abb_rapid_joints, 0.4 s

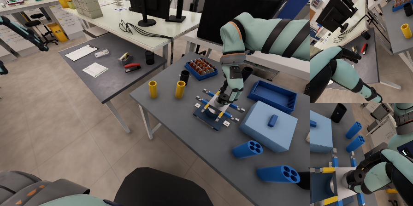R joints 111 47 -91 78 -106 144 -17, 481 -146 128, 0 0 -100, -97 -25 0, 30, tips 14 18 105, 18 61 106, 3 60 106. L joints -26 95 92 120 150 -126 79, 320 389 323, 0 0 -100, -100 0 0, 81, tips 13 10 103, 18 -89 104, 3 -90 105. Torso joints 181. Base. Camera 178 24 439, 56 20 -80, 26 -96 -5
T_ROB_R: MoveAbsJ [111.4,46.6,-91.2,78.4,-105.7,144.1,-16.6], vmax, fine, tool0;
T_ROB_R: g_MoveTo 30.2;
T_ROB_R: Set_thumb [13.6,17.7,104.9];
T_ROB_R: Set_index [17.9,60.7,105.9];
T_ROB_R: Set_middle [2.7,60.4,105.9];
T_ROB_L: MoveAbsJ [-25.9,95.3,91.6,120.3,150.3,-125.6,78.7], vmax, fine, tool0;
T_ROB_L: g_MoveTo 80.6;
T_ROB_L: Set_thumb [12.7,10.3,103.3];
T_ROB_L: Set_index [17.8,-89.0,104.3];
T_ROB_L: Set_middle [3.4,-89.5,105.2];
Set_torso [181.0];
Set_base [0.0,0.0,0.0];

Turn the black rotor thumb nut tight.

T_ROB_R: MoveAbsJ [124.1,42.5,-105.0,89.4,-114.3,137.9,-52.5], vmax, fine, tool0;
T_ROB_R: g_MoveTo 37.5;
T_ROB_R: Set_thumb [12.6,13.7,103.9];
T_ROB_R: Set_index [17.9,64.7,104.9];
T_ROB_R: Set_middle [3.7,65.4,104.9];
T_ROB_L: MoveAbsJ [-25.9,95.3,91.7,120.3,150.4,-125.6,78.8], vmax, fine, tool0;
Set_base [0.0,0.1,0.0];
